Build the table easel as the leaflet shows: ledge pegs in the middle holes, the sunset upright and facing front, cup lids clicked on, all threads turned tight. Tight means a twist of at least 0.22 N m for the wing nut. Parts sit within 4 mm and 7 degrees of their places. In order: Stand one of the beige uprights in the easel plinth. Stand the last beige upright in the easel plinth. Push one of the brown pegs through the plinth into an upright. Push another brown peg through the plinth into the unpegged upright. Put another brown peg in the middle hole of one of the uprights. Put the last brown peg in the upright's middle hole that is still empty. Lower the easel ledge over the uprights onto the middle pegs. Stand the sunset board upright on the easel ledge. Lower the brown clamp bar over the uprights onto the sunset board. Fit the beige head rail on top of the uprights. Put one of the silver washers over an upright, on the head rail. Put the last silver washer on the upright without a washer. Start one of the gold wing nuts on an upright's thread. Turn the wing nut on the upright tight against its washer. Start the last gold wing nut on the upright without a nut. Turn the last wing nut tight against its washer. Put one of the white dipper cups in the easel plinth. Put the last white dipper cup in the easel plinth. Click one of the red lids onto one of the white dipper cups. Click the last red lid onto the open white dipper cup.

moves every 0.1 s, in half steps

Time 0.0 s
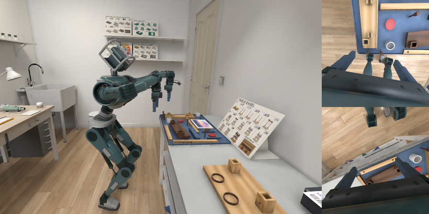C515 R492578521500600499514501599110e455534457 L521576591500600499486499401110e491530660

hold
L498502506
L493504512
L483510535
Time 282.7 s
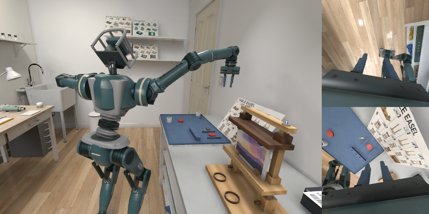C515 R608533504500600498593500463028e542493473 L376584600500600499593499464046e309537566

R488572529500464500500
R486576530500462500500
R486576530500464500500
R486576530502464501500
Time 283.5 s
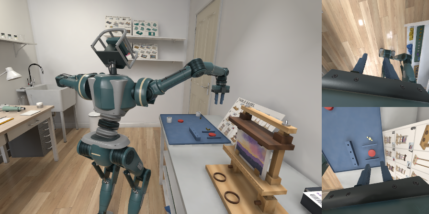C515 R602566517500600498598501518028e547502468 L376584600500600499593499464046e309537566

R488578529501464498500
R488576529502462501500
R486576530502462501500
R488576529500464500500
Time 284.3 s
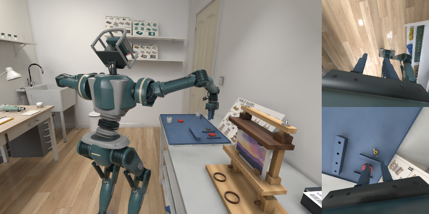C515 R596600529500600498573501568028e555517474 L376584600500600499593500464046e309537566

R490558523502470501500
R493540515502480501500
R497522508500490500500
R499508504
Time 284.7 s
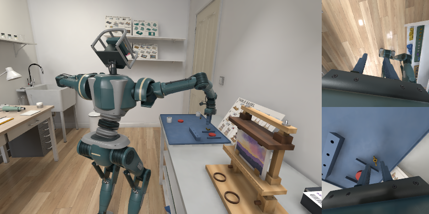C515 R595609533500600498561501579028e556520479 L376584600500600499593500464046e309537566

hold
hold
hold
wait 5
R500500497
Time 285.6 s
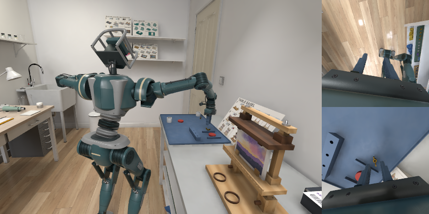C515 R595609533500600498561501579028e556520479 L376584600500600499593499464046e309537566

hold
hold
hold
R501504498
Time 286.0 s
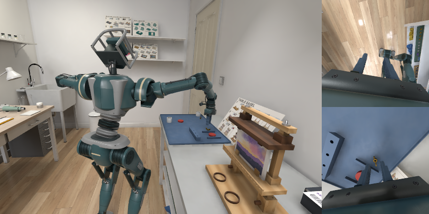C515 R595609533500600498561501579028e556520479 L376584600500600499593499464046e309537566

R502510497
R501524496503500500500
R499534494
R499540494
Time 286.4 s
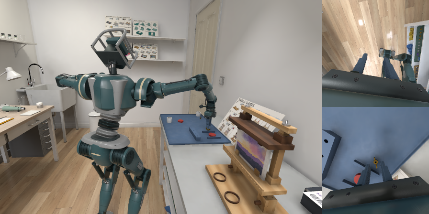C515 R595615532500600500561500579028e557522479 L376584600500600499593500464046e309537566

R502538497
R501530498
R500520500
R500512500
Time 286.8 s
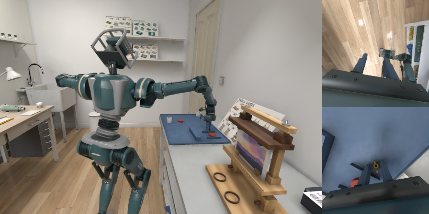C515 R595621531500600499561500579028e557525481 L376584600500600499593500464046e309537566

R500506500
hold
hold
R500500500500500500472
hold
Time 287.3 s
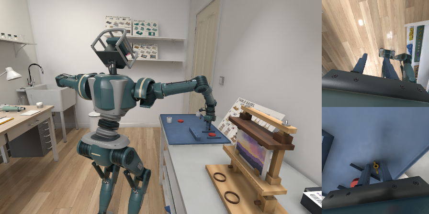C515 R595621531500600500561500579028e557525481 L376584600500600499593499464046e309537566

hold
hold
hold
hold
R500496500
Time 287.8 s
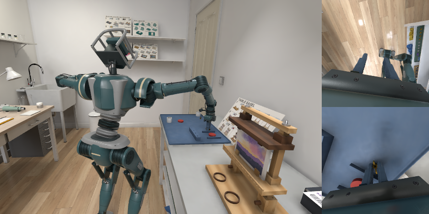C515 R595621531500600499561500579013e557525481 L376584600500600499593500464046e309537566

R500490500
R500478500
R500466500
R502452497
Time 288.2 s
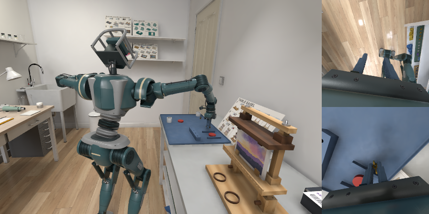C515 R595615531500600500561500579013e557523479 L376584600500600499593500464046e309537566

R505440491
R509426479499496502500
R514416470497494500500e487474462
R516410467498494499500e486470466
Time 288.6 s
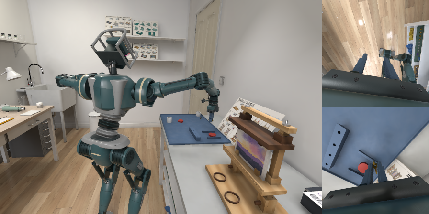C515 R598599527500600499559500581013e555519472 L376584600500600499593499464046e309537566

R517404465500494500500e483468466
R517404462499494502500
R518404461497494500500
R518404461498494499500
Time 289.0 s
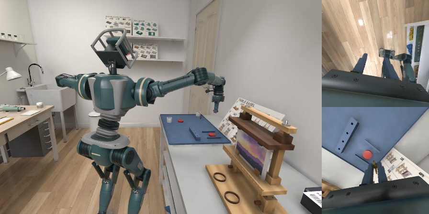C515 R602578519500600499555501583013e551512465 L376584600500600499593499464046e309537566

R518404461500494500500
R517404462499494502500
R519404464499494502500
R519404464500494500500
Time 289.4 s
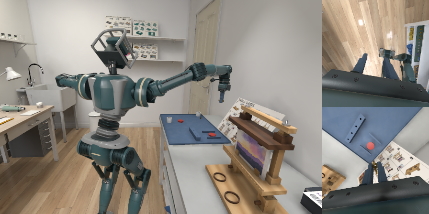C515 R605557510500600499552501586013e548506463 L376584600500600499593499464046e309537566

R519404464498494499500
R519404464498492499500
R517408465500492500500
R516416467
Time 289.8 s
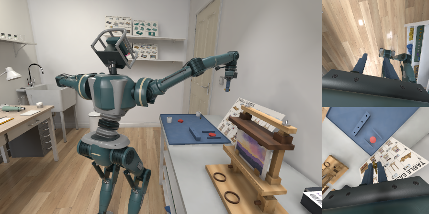C515 R609538503500600499547501588013e546500467 L376584600500600499593499464046e309537566

R514428470498496499500
R509452482
R505476491500498500500
R504492495
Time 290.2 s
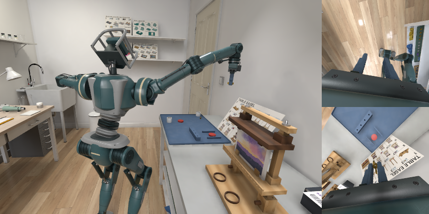C515 R611527499500600499545501589013e545498473 L376584600500600499593499464046e309537566

hold
hold
hold
B497498495
B490494482
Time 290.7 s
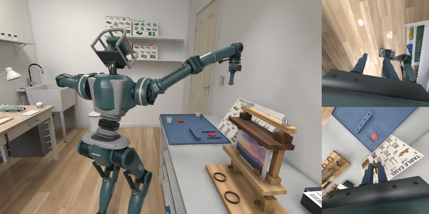C515 R611527498500600499546501589013e545498472 L376584600500600499593499463046e309537566

R500500497 B480488464
B471483449
B466481440
B465481439
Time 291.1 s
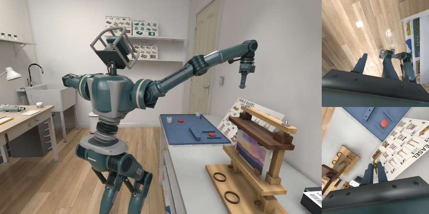C515 R612527465500600499556501583013e543498443 L391584594500600499588499453046e322537569

R499498502 B469482446
B477486459
B487492476
B494496488
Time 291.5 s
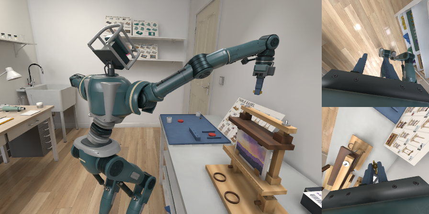C515 R608527422500600500568500573013e537498416 L408584583500600499580500440046e335537569

B494494485
B487486470
B479478455
B474472445
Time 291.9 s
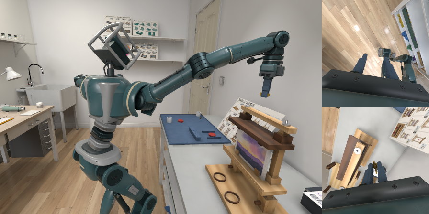C515 R604527400500600499574501568013e534497399 L419584577500600499575499434046e344537569

B473471442
B475474447
B480480457
B487487472
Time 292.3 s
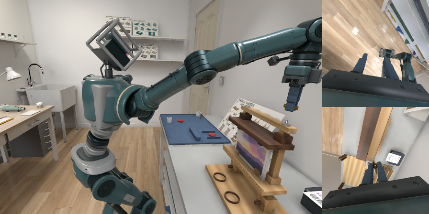C515 R595527360500600500583500556013e524498367 L437584562500600499564500423046e364537565

hold
hold
hold
hold
